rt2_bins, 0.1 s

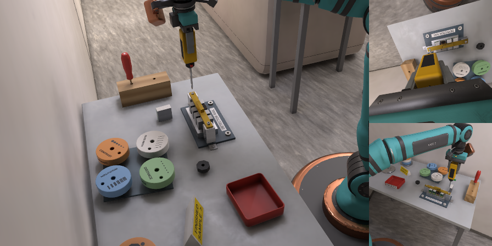R 446 -480 1097, -1 1 -100, 33 95 1, 42. Camera 1034 423 1672, -40 -66 -63, -81 57 -9

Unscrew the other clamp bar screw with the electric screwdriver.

0 128 128 128 128 128 128 181
